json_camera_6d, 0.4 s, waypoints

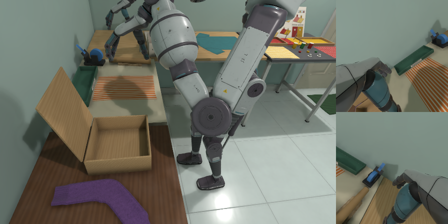R -317 -563 1266, -6 77 64, -99 1 -11, 119, tips 21 -14 152, 30 130 154, 6 130 155. L -161 -234 793, -6 77 64, 99 -1 11, 119, tips 21 14 152, 30 -130 154, 6 -130 154. Base. Camera 1384, 6 -77 -64
{"right": {"position": [-0.317, -0.563, 1.266], "rotation": [0.093, 0.644, -0.760, -0.994, 0.014, -0.110], "gripper": 0.119, "thumb": [0.021, -0.014, 0.152], "index": [0.030, 0.130, 0.154], "middle": [0.006, 0.130, 0.155]}, "left": {"position": [-0.161, -0.234, 0.793], "rotation": [-0.090, -0.644, 0.760, 0.994, -0.013, 0.108], "gripper": 0.119, "thumb": [0.021, 0.014, 0.152], "index": [0.030, -0.130, 0.154], "middle": [0.006, -0.130, 0.154]}, "base": [0.000, 0.000, 0.000]}

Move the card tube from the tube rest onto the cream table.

{"right": {"position": [-0.318, -0.563, 1.266], "rotation": [0.093, 0.643, -0.760, -0.994, 0.014, -0.110], "gripper": 0.119, "thumb": [0.021, -0.014, 0.152], "index": [0.030, 0.130, 0.154], "middle": [0.006, 0.130, 0.155]}, "left": {"position": [-0.162, -0.234, 0.794], "rotation": [-0.091, -0.644, 0.760, 0.994, -0.013, 0.108], "gripper": 0.119, "thumb": [0.021, 0.014, 0.152], "index": [0.030, -0.130, 0.154], "middle": [0.006, -0.130, 0.154]}, "base": [-0.088, 0.024, 0.015]}
